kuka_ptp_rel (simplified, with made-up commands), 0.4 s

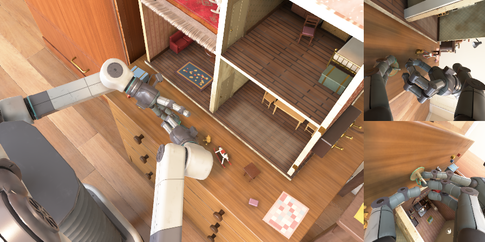R joints 13 35 -40 107 55 -33 -76, 529 -69 36, 42 73 -55, -40 69 61, 12, tips 0 -15 129, 12 14 131, -12 14 131. L joints 11 0 -15 83 -116 56 -92, 533 -74 82, 31 -85 -43, -5 -47 88, 122, tips 0 68 145, 12 -67 147, -12 -75 144. Torso joints 210. Camera 176 -462 948, 35 37 -86, 71 -70 -1

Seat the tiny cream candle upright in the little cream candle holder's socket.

R: PTP_REL {A1 -4.15, A2 6.53, A3 4.14, A4 8.11, A5 1.88, A6 -1.12, A7 1.90}
R: GRIP(12.5)
L: PTP_REL {A1 -0.43, A2 0.90, A3 0.21, A4 5.68, A5 -2.09, A6 2.56, A7 5.20}
L: GRIP(118.9)
L: SET_middle({middle_x 0.0, middle_y 12.5, middle_z 3.5})
